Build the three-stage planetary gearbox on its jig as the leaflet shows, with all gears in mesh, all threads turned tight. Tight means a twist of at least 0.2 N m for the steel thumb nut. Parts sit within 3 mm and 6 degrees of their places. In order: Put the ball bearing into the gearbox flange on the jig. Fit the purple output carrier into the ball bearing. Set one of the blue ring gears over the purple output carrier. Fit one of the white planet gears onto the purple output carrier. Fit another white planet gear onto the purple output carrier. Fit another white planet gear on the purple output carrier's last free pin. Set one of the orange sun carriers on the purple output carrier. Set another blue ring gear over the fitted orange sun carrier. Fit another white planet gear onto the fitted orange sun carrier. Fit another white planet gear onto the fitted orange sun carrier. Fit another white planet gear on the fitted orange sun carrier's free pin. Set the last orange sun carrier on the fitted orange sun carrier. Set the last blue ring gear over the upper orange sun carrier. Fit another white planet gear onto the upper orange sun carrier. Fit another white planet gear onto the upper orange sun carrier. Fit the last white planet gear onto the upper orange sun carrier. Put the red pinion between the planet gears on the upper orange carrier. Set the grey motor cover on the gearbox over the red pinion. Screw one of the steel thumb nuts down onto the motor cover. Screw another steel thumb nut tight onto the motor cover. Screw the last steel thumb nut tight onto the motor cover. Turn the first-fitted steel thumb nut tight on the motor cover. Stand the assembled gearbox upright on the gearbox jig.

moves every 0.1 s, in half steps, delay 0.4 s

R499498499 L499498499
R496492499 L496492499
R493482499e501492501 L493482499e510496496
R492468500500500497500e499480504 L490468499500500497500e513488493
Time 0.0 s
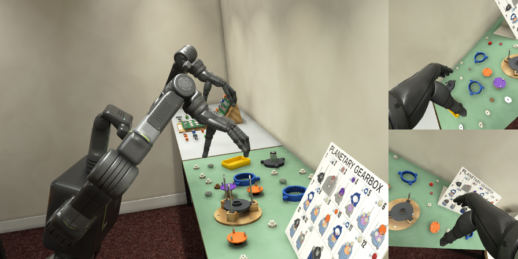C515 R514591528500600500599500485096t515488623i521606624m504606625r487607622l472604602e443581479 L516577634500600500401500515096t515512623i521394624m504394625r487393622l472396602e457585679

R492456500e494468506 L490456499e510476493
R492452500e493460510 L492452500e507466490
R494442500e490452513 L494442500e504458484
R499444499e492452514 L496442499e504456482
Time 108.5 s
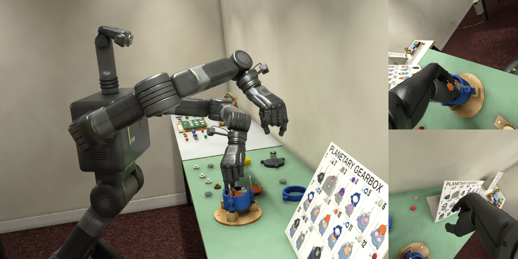C515 R551583540500600500568500426020t515522625i515571626m507544574r490540566l478539559e473541507 L517634568500600495539504592001t515464624i516440625m506455564r490457557l478459552e518589668

Lt500501500i500499500
Lt500502500i500498500
Lt500502500i500498500
L497496500t500503500i500497500
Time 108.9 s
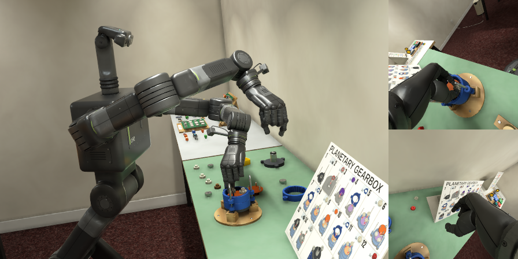C515 R551583540500600500568500426020t515522625i515571626m507544574r490540566l478539559e473541507 L517634568500600495539504592001t515464624i516440625m506455564r490457557l478459552e518589668

L497486500500498500500t500509500i499492500m500501503r500501502l500500502
L499476504500496500500t500510500i499492500m500501505r500502504
L508466521500486500500m500499504r500500504l501502505e502476527
L518464542500474500500m500499504r500500504e500470547
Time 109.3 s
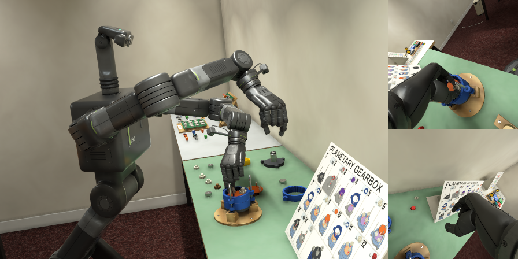C515 R551583540500600500568500426020t515522625i515571626m507544574r490540566l478539559e473541507 L517634568500600495539504592004t515466624i516438626m506455564r490457557l478459552e518589668

L530478564503458500500m500499503r500499503l500500503e492474572
L537498580504448501500r500500502l500500502e483482587
L539512587504442501500m500500502r500500502l500500502
L538516584504442501500
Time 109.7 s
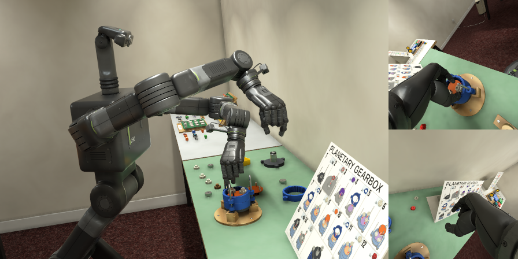C515 R551583539500600500568500426020t515522625i515571626m507544574r490540566l478539559e473541507 L518630569500600495535504593017t514475624i515430626m506456569r490459561l478460555e519586670

L537518577503448503500t501501500r500501501
L531516566503458503500m500500501r500501501
L524512550501472501500
L516508535501484499500m500501501r500501501
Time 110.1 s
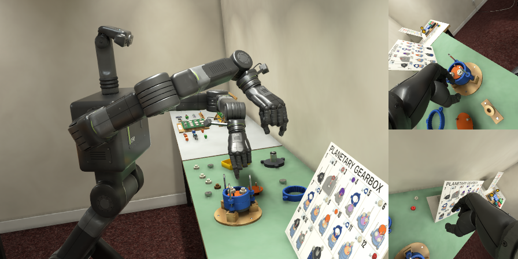C515 R551583540500600500568500426020t515522625i515571626m507544574r490540566l478539559e473541507 L524628582501600497508502600019t514477624i515429626m507455571r490458564l478460558e516582686

L507504518
L500500506500498500500m500501501
hold
L499496499
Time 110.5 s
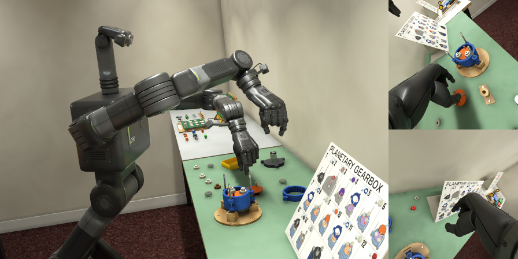C515 R552583540500600500568500426020t515522625i515571626m507544574r490540566l478539559e473541507 L532632598500600499472501596020t515477624i515429626m507455573r490459565l478461559e511582698

hold
B500498503
B499492511
B497484523
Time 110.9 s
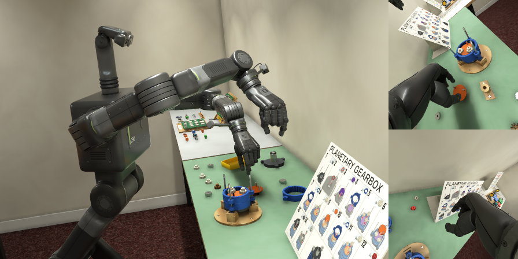C515 R552583540500600500568500426020t515522625i515571626m507544574r490540566l478539559e473541507 L533633600500600499469501595020t515478624i515429626m507457574r490460566l478461559e510583700

B496475535
B495467546
B494461556
B494456563
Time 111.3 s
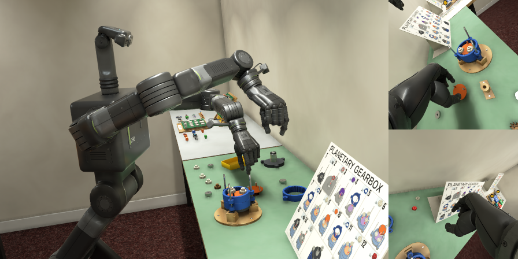C515 R553583542500600500569500428020t515522625i515571626m507544574r490540566l478539559e474541506 L533633601500600499467501595020t515478624i515429626m507457574r490460566l478461559e508582700

B494452569
B494448574
B494447575
B494446576
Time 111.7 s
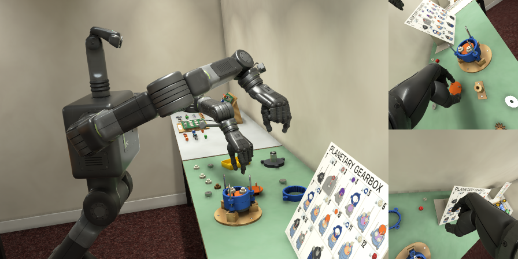C515 R555583547500600500579500439020t515522625i515571626m507544574r490540566l478539559e482541501 L527633603500600500454500589020t515478624i515429626m507457574r490460566l478461559e490582698

B494448574
B494451569
B494455564
B495460557
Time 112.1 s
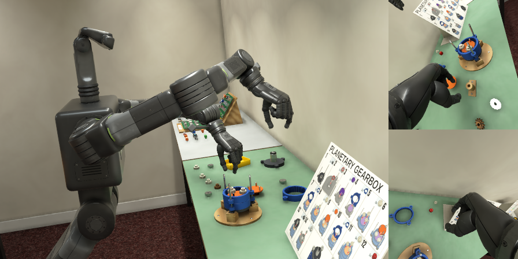C515 R558583557500600500591500459020t515522625i515571626m507544574r490540566l478539559e497541497 L518633606500600499435501576020t515478624i515429626m507457574r490460566l478461559e461582690

B496467548
B496474537
B497482525
B498491513
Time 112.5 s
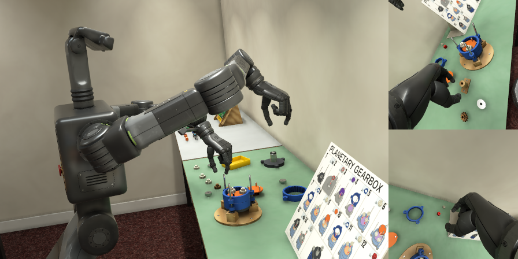C515 R559583566500600500598500478020t515522625i515571626m507544574r490540566l478539559e512541495 L510633606500600500421500561020t515478624i515429626m507457574r490460566l478461559e436582676

L496498502500500500500
hold
hold
L499498499
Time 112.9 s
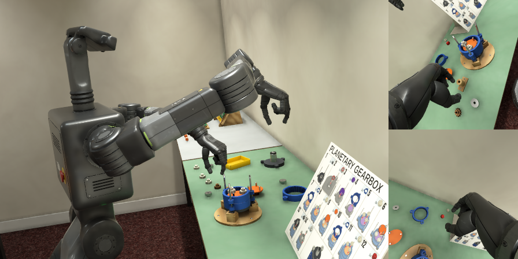C515 R560583571500600500599500488020t515522625i515571626m507544574r490540566l478539559e521541496 L506633605500600500415500552020t515478624i515429626m507457574r490460566l478461559e424582666

hold
hold
hold
hold
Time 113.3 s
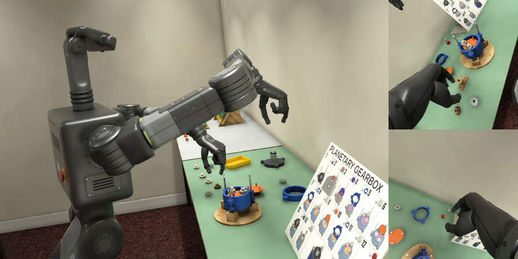C515 R559583572500600500599500489020t515522625i515571626m507544574r490540566l478539559e521541496 L506633606500600500415500552020t515478624i515429626m507457574r490460566l478461559e423582666

L495500517500494500500
L489504537499486499500
L483506561500472497500
L479508577500460497500
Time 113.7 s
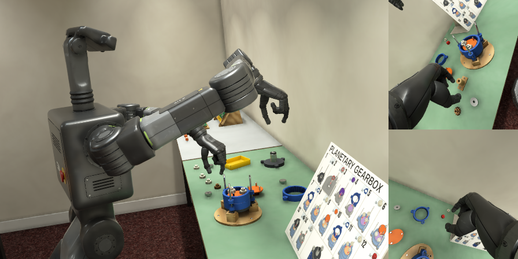C515 R559583572500600500599500489020t515522625i515571626m507544574r490540566l478539559e521541496 L506633605500600500415500552020t515478624i515429626m507457574r490460566l478461559e423582666

L476512588500448497500
L475516592498442496500
L476524591498442496500
L479532585500446497500
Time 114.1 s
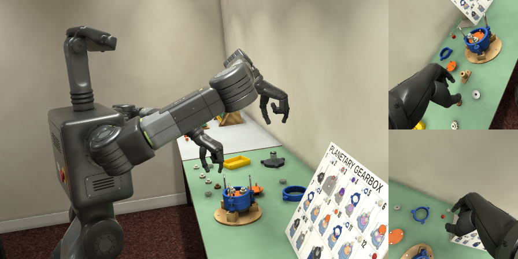C515 R559583572500600500599500489020t515522625i515571626m507544574r490540566l478539559e521541496 L504634614501600500408501540020t515478624i515429626m507457574r490460566l479461559e417583667

L484542560501460499500
L491544536501474499500e487512499
L496534513501486499500
L497518503
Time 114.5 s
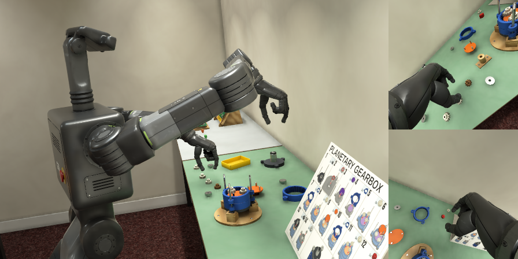C515 R559583572500600500599500489020t515522625i515571626m507544574r490540566l478539559e521541496 L499638633504600499400504502020t515478624i515429626m507457574r490460566l479461559e404584670

hold
L500498497
hold
hold
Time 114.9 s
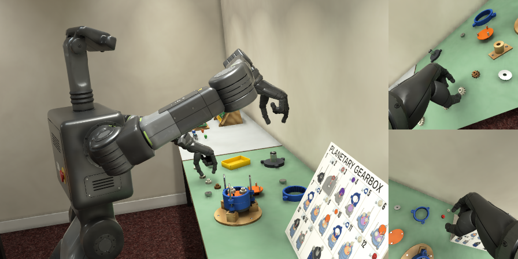C515 R559583572500600500599500489020t515522625i515571626m507544574r490540566l478539559e521541496 L498646640505600500401505485020t515478624i515429626m507457574r490460566l479461559e400587670

hold
hold
hold
L501498496
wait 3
L497510497t500495500i500506500
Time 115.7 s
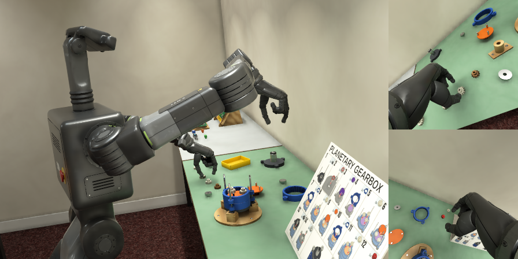C515 R559583572500600500599500489020t515522625i515571626m507544574r490540566l478539559e521541496 L498647640505600501401505485020t515478624i515429626m507457574r490460566l479461559e401587670

L497524497
L497528497i500506500
L498522496t500496500i501506500
L500512497t500496500i501506500
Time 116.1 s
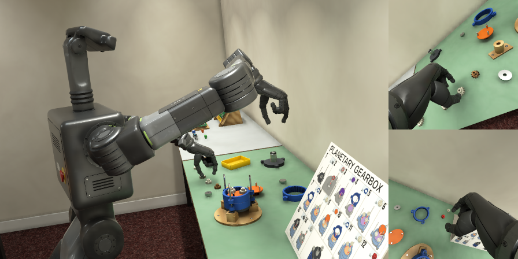C515 R559583572500600500599500489020t515522625i515571626m507544574r490540566l478539559e521541496 L498647640505600501401505485020t515477624i515429626m507457574r490460566l479461559e401587670

L499506499t500496500i501506500
Lt499496500i500506500
Lt499496500i500506500
Lt500496500i501507500
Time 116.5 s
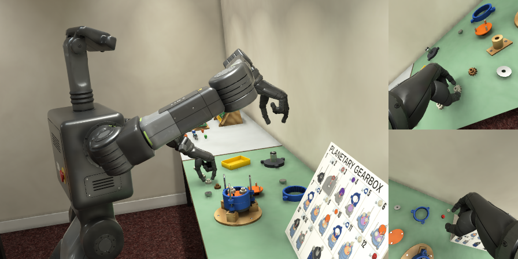C515 R559583572500600500599500489020t515522625i515571626m507544574r490540566l478539559e521541496 L498652640505600501401505485010t515472624i516437626m507457574r490460566l479461559e401589669

Lt500495500
Lt501496499i501506498
Lt501492497i501510496m500500497r500500497l500500498
L499496499i501509496l501500497
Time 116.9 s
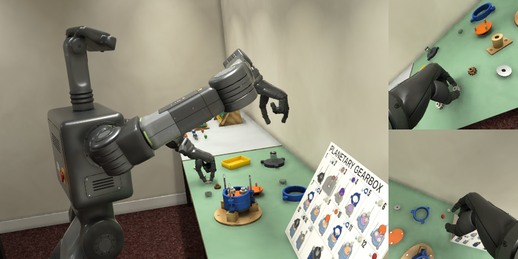C515 R559583572500600500599500489020t515522625i515571626m507544574r490540566l478539559e521541496 L498652640505600501401505485003t515468625i516443626m507457574r490460566l479461559e401590669

L500492497t501489497i502510497m500500497r500500497
L500484497t501490498m500500497r500500497l501499498
L500480497m500500497r500500497l500500498
L499484499
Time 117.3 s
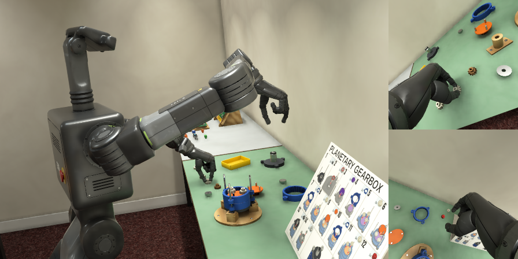C515 R559583572500600500599500489020t515522625i515571626m507544574r490540566l478539559e521541496 L498652640505600501401505485002t515468625i516445626m507457573r490460566l478461559e401590669

Li501510497m500500497r500500497l500500498
hold
hold
Rt500499500i500501500m500500501 Lm500499498r500499499l500499499
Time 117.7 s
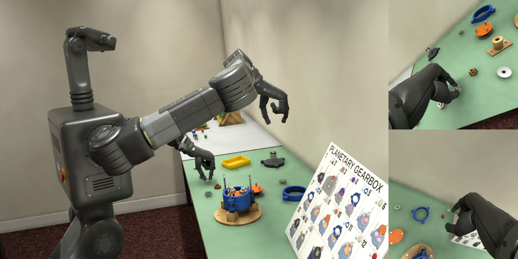C515 R559583572500600500599500489020t515522625i515571626m507544574r490540566l478539559e521541496 L498650640505600501401505485002t515467625i517445626m507456568r490460561l479460555e401589669

Rt499492501i501510502m499501512
Rt499480501i502522501m498513534
Rt500471499i505526500m498539547 Lr499499499l500499499
Rt500473497i506521498m498557538
